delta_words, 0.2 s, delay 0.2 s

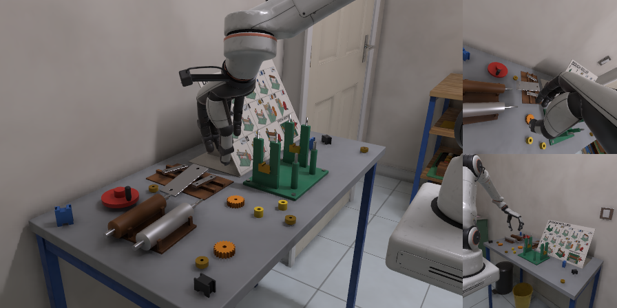R -26 326 824, 6 100 7, -39 -5 92, 46, tips 21 33 177, 30 100 178, 6 100 178, -18 101 172, -39 103 155. Base. Camera 496, 0 38 93, 100 -1 0

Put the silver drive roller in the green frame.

R left 52 down 46 near 35 tipnear 1 ccw 17 tipleft 2 close 1t500500500i500500500m500500500r500500500l500500500 B500500500
